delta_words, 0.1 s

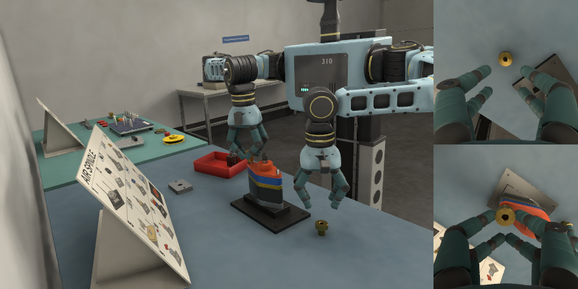R 54 281 783, 0 100 0, 90 0 -44, 22, tips 19 -20 130, 19 19 131, -19 6 126, -19 -8 127. L 200 356 638, 0 100 0, -98 0 20, 39, tips 19 28 131, 19 -28 131, -19 -28 132, -19 28 131. Base. Camera 1297, -3 30 95, 99 11 0

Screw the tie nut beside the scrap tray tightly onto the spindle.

R left 7 down 1 away 9 cw 36 close 15t500510497i500485495m500499499r500501500 L right 0 close 1t500500500i500500500m500500500r500500500 B500500500
